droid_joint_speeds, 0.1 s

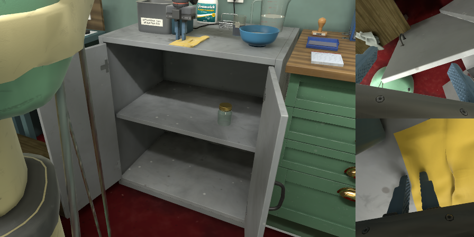R joints 52 62 -70 79 75 -73 64, 781 -606 863, 0 -1 -100, -73 -68 0, 17. L joints 55 7 -57 69 47 -99 48, 883 -82 938, 0 0 -100, 0 -100 0, 110. Torso joints 849. Camera -367 -189 1158, 82 -29 -49, -33 -94 0

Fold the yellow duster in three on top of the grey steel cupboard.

[-0.01, 0.02, 0.00, 0.02, 0.00, 0.01, 0.00, 0.90, 0.00, 0.00, 0.00, 0.00, 0.00, 0.00, 0.00, 0.00, 0.000]
